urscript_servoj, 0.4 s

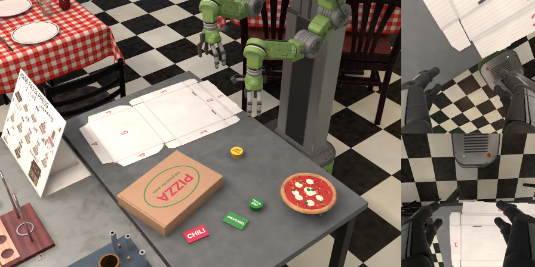R joints -15 -36 88 66 110 161 35, 411 -105 118, 0 2 -100, 1 100 2, 107, tips 18 -61 147, 18 61 147, -18 61 147, -18 -61 147. L joints 2 -28 73 67 61 -148 113, 441 209 63, 0 -2 -100, -57 -82 2, 107, tips 18 61 147, 18 -62 147, -18 -62 147, -18 62 147. Torso joints 686. Base. Camera 1530 1422 1241, -44 -64 -63, -81 58 -3
servoj([-0.2566, -0.6356, 1.5300, 1.1599, 1.9163, 2.8112, 0.6031]) # right
rq_move(40) # right
set_thumb([0.018, -0.061, 0.147]) # right
set_index([0.018, 0.061, 0.147]) # right
set_middle([-0.018, 0.061, 0.147]) # right
set_ring([-0.018, -0.061, 0.147]) # right
servoj([0.0431, -0.4929, 1.2789, 1.1779, 1.0697, -2.5826, 1.9759]) # left
rq_move(39) # left
set_thumb([0.018, 0.061, 0.147]) # left
set_index([0.018, -0.062, 0.147]) # left
set_middle([-0.018, -0.062, 0.147]) # left
set_ring([-0.018, 0.062, 0.147]) # left
set_torso([0.686])
set_base([0.000, 0.000, 0.0000])

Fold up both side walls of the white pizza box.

servoj([-0.1520, -0.4516, 1.4434, 1.0283, 2.0561, 2.6907, 0.6399]) # right
rq_move(88) # right
set_thumb([0.018, -0.052, 0.147]) # right
set_index([0.018, 0.044, 0.146]) # right
set_middle([-0.018, 0.044, 0.146]) # right
set_ring([-0.018, -0.044, 0.146]) # right
servoj([0.0434, -0.2478, 1.1793, 1.0910, 1.2429, -2.7437, 1.2941]) # left
rq_move(88) # left
set_thumb([0.018, 0.052, 0.147]) # left
set_index([0.018, -0.044, 0.145]) # left
set_middle([-0.018, -0.044, 0.145]) # left
set_ring([-0.018, 0.044, 0.145]) # left
set_torso([0.683])
set_base([0.000, 0.000, -0.0002])
